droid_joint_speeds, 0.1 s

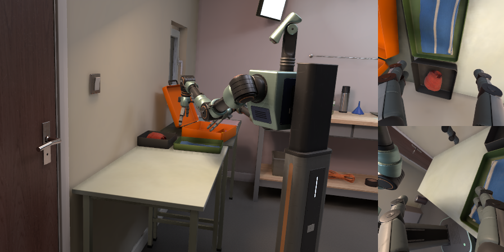R joints 44 -1 62 71 -111 58, 564 -21 187, -28 88 -38, 71 -8 -70, 126, tips 0 -76 145, 12 74 146, -12 74 147. L joints 58 -12 61 -4 -105 -37, 698 121 188, 23 -7 -97, -69 69 -21, 126, tips 0 75 145, 12 -74 146, -12 -74 147. Torso joints 661. Base. Camera -996 1239 538, 81 -56 -19, -56 -83 5

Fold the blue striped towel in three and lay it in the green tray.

done
